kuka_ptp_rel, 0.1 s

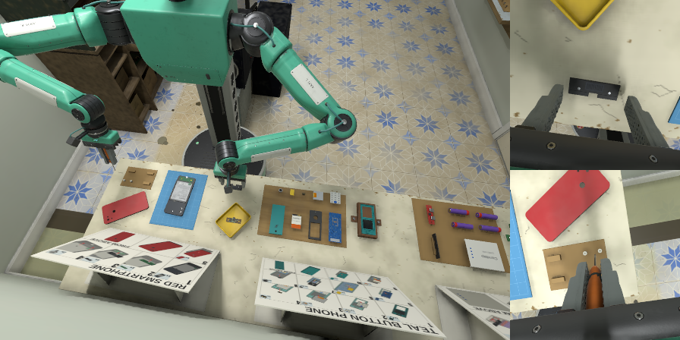R joints 103 56 -117 134 -117 70 84, 476 -232 958, 34 0 -94, 0 -100 0, 15. L joints 57 50 -77 121 -114 89 68, 454 208 856, 0 0 -100, -1 -100 0, 72. Torso joints 658. Base. Camera 868 372 1751, -47 -9 -88, -15 99 -2

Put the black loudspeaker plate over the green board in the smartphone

R: GRIP(0.0)
L: PTP_REL {A1 -0.38, A2 -0.11, A3 -0.56, A4 -0.43, A5 -0.65, A6 -0.70, A7 -0.08}
